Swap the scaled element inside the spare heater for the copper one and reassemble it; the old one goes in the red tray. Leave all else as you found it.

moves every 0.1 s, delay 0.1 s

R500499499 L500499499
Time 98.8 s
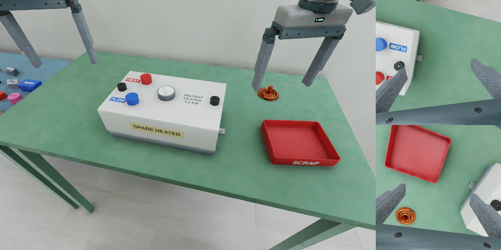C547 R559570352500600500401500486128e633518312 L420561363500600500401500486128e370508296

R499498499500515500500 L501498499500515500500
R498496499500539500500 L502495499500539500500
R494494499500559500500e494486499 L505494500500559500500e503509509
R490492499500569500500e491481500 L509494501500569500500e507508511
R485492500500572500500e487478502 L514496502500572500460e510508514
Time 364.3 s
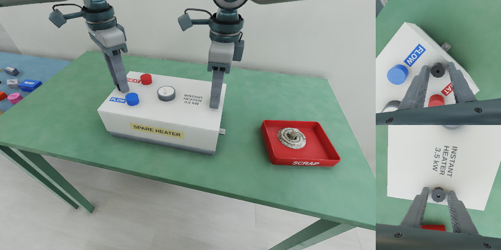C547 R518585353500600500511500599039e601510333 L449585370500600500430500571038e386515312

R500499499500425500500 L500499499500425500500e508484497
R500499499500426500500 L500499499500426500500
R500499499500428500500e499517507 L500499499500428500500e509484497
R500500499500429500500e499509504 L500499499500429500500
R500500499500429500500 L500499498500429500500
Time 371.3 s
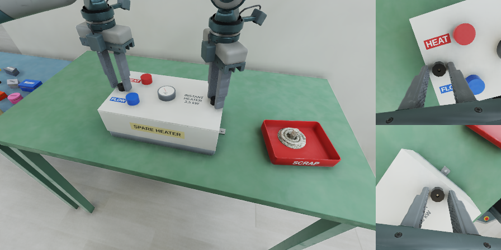C547 R518585353500600500540500408038e590484320 L449585370500600500596500473038e384527315

R500499500500426500500 L500499499500426500500e502490498
R500499499500425500500 L500499499500425500500
R500499499500425500500e510526514 L500499499501425500500e503487497
R500499499500425500500 L500499499500425500500
R500500499500425500500 L500499499500425500500e504486497
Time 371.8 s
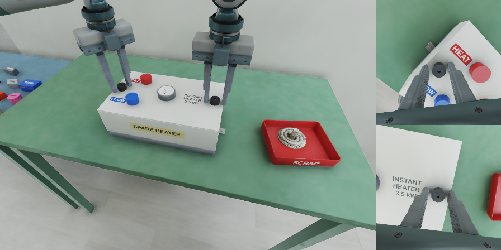C547 R519585353500600500600500490038e597496327 L449585370500600500571500571038e384522314

R500500499500425500500 L500499499500425500500
R500500499500425500500e505522511 L500499499500425500500
R500499499499425500500 L500499499500425500500
R500499499499425500500 L500499499500425500500e506485497
R500499499499426500500e502521509 L500499498500425500500
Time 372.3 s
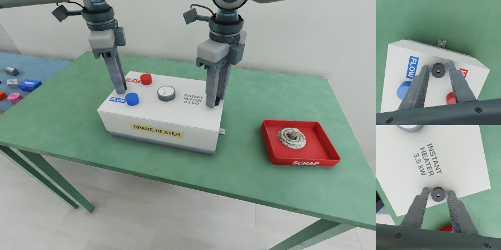C547 R518585353500600500556500583038e600506331 L449585370500600500472500596038e385516312

R500499499500426500500 L500498499500425500500
R500499499500425500500e502518508 L500498499500425500500
R500499499500425500500 L500499499500425500500
R500499499500425500500 L500499499500425500500e509483497
R500499499500426500500 L500499499500426500500
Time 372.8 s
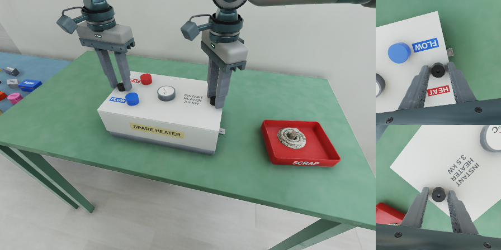C547 R518585353500600500455500589038e601514334 L449585370500600500402500521038e388509310

R500500499500428500500e500516506 L500498499500428500500e511482496
R500499498500429500500e499510504 L500499499500429500500
R500499499500429500500e499507503 L500499499500429500500
R500499499500427500500 L499499498500427500500
R500500499500426500500 L500499499500426500500e514481495
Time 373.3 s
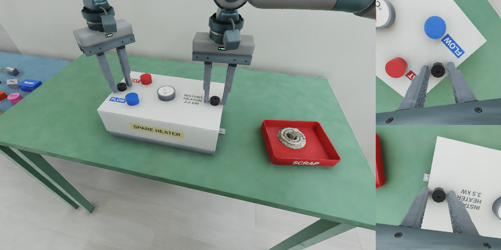C547 R519585353500600500400500507038e602519336 L449585370500600500432500427038e392501308

R500500499500425500500 L500499499500425500500
R500499499500425499500e497515506 L500499499500425500500e519479495
R500499499500427499500 L500498499500427500500
R499499499500444500500 L499498499501445500500
R499499499500468500500 L500499499501468500500
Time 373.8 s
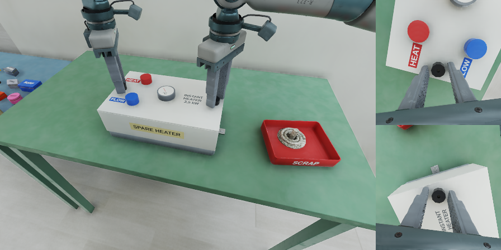C547 R519585353500600500445500417038e601525338 L449585370500600499530499404038e398492305

R500499499500487500500
L500500499500496500500
hold
hold
R500499499500500500462 L500499499500500500462
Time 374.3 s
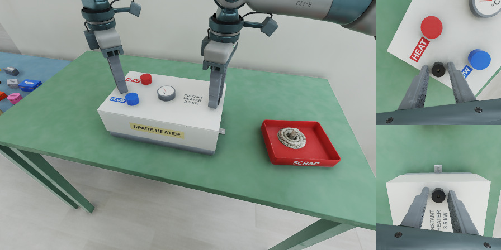C547 R519585353500600500461500408038e601527339 L449585370500600500547500412038e400490305

hold
hold
hold
hold
hold
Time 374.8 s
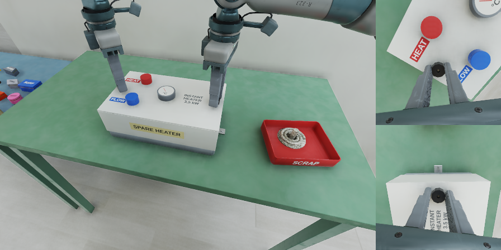C547 R519585353500600500462500408025e601527339 L449585370500600500547500412024e400490305

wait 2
R499499499501509500500 L499499499500509500500
R499499499501531500500e499492498 L500499499500531500500e493511505
R500499499501553500500 L500499498500553500500e481526509
R500499499501567500500 L500499498500567500500
R500500499500572500500e499486496 L500499498500572500500
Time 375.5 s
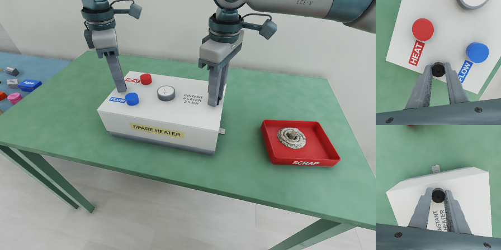C547 R518585353500600500438500422025e601525338 L448585370500600500522500402024e397493306

R500500500500574500500 L500499498500574500500
R500500500500574499500 L500499498500574500500
R500500500500574499500e497485496 L500499498500575500500e489524508
R501500500500574499500 L500499498499575500500
R501500500500575499500 L500499498499575500500e493521507
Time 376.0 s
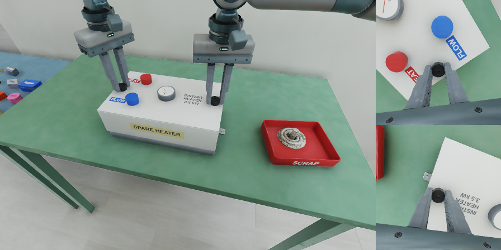C547 R518585353500600499401500514025e602519336 L449585370500600500427500432024e390504309

R501500500500575499500 L499499498499575500500
R501500500500575499500e496482494 L499499498499574500500e495518506
R502500499500575499500 L499499498499574500500
R502500499500575499500 L499499498500574500500e496517506
R502500499500575499500 L499499498500575500500
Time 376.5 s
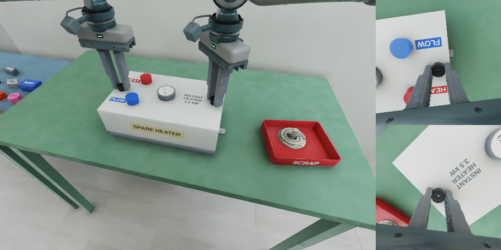C547 R518585353499600500464500593025e601512333 L449585370500600500405500531024e387511311

R502500499500575499500e494481493 L499499498500575500500e497516505
R502500498500575499500 L498499498500576501500
R502500498500576499500e493478491 L498499498500576501500
R501500498500576500500 L499499498500577501500
R500500499500574500500 L500500499500575500500e500515506
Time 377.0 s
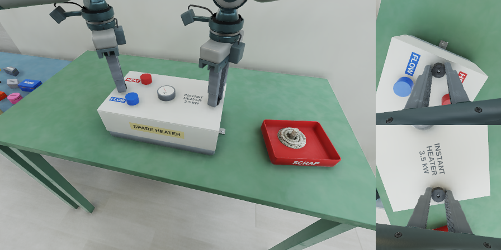C547 R518585353500600500562500578027e599504330 L448585370500600500479500598027e385518313

R500499499500572500500 L501500498500573500500e500508503
R500499499500572500500 L501500498500572500500
R500499499500575500500e487476489 L500500498500574500500e501508503
R501499499501576499500 L500500498500576500500
R501499499501576499500 L500500498500576500500e500511504
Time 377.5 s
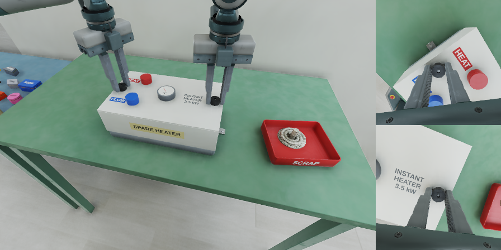C547 R518585353499600499599501487027e596495326 L449585370500600500573500568027e384522314

R501499499500576499500 L499500498500576500500
R501499499500571500500 L499500498500571500500
R501499499500551500500 L499500498500551500500
hold
R501498498500510499500
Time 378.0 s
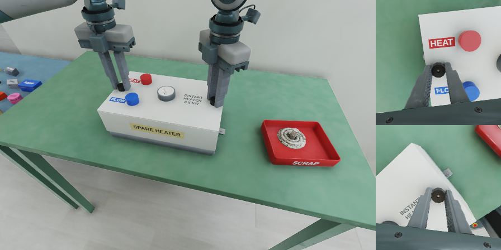C547 R518585353499600500543501410025e590485321 L449585370500600500597500476025e384527315

hold
hold
L499500499500503500500
L499500499500515500500e502500501
L499500499500527501500
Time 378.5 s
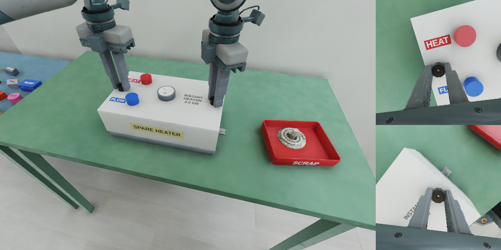C547 R518585353500600500535500406025e590484320 L449585370501600500594499467025e384527315

L499500498500526501500
hold
L499500499500508500500
hold
hold
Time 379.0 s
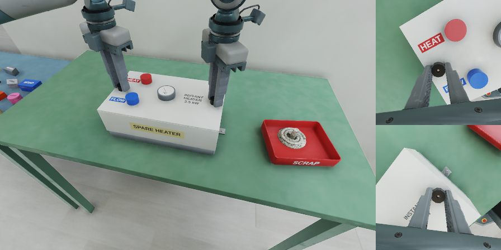C547 R518585353500600500535500406025e590484320 L449585369500600500584500446026e384527315

hold
R500499498500500500536 L499500499500502500534
hold
hold
hold
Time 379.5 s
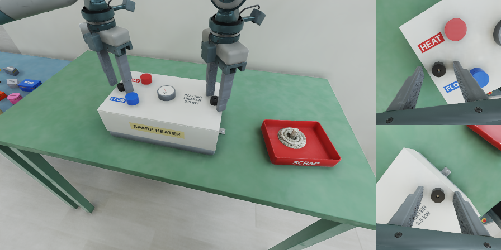C547 R519585353500600500535500406061e590484320 L448585370500600500583500444060e384527315

R500494499 L501494499
R500485499e505504502 L501485499
R504470497e512502497 L496470499501496500500
R511455494 L488454498501491500500
R522447488500500500530 L477447498500483500530
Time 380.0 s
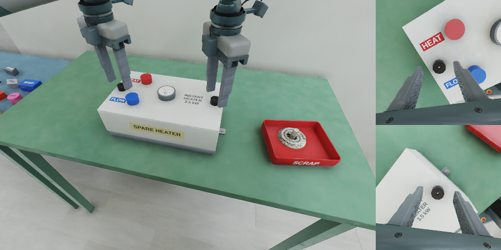C547 R519579353500600500535500406061e592484319 L448580370500600500584500446060e384526315

R532449482 L465448497500475500500e490474484
R534462481 L462462498500472500500e487480483
R529480484 L467479499500474500500
R519493489 L478493499500480500500
L488500500
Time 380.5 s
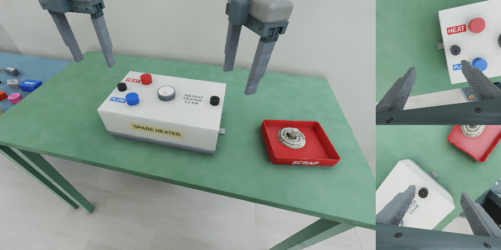C547 R530563348499600501535501406091e604481309 L435563370501600500597500476090e380516309

R504500497
hold
hold
hold
hold
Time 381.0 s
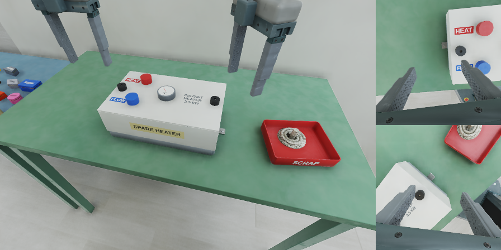C547 R532564346500600500535500406091e607481308 L433564370500600500599500483090e378516307

hold
hold
hold
hold
hold
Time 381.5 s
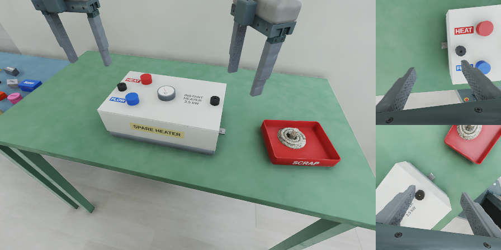C547 R532564346500600500535500406091e607481307 L433564370500600500598500483090e378516307

done
